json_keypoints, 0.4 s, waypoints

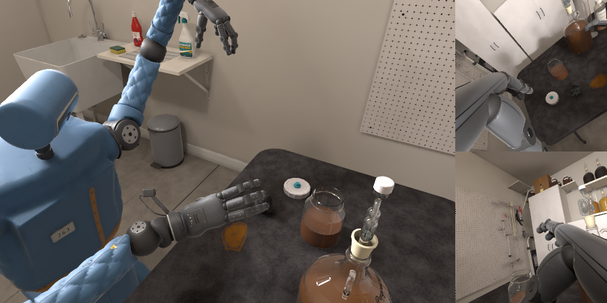R 635 155 225, 18 91 -37, 78 10 62, 96, tips 17 -37 106, 32 130 106, 6 131 107, -20 131 104. L 371 484 454, 0 0 -100, -100 0 0, 96, tips 17 13 122, 29 -106 123, 6 -107 125, -13 -40 67. Camera 901 -296 722, -44 69 -57, 85 52 -2
{"right": {"points": [613.2, 45.2, 269.8, 589.5, 148.7, 189.2, 679.7, 160.4, 261.3], "thumb": [16.6, -36.6, 106.4], "index": [31.8, 129.7, 106.0], "middle": [5.6, 131.0, 107.4], "ring": [-20.5, 130.7, 104.1]}, "left": {"points": [371.5, 484.4, 573.6, 313.0, 483.9, 453.8, 429.0, 484.0, 453.4], "thumb": [16.8, 13.0, 121.8], "index": [29.1, -106.0, 123.5], "middle": [5.6, -106.9, 124.6], "ring": [-13.1, -40.4, 66.9]}}

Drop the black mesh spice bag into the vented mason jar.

{"right": {"points": [625.3, 19.8, 213.6, 588.6, 140.2, 169.8, 700.5, 128.7, 198.0], "thumb": [16.7, -36.9, 106.2], "index": [31.6, 130.0, 106.8], "middle": [5.6, 131.3, 107.0], "ring": [-20.8, 130.7, 104.3]}, "left": {"points": [371.5, 484.2, 573.8, 313.2, 483.7, 454.0, 429.2, 483.8, 453.6], "thumb": [16.8, 12.7, 121.9], "ring": [-12.9, -40.4, 66.7]}}
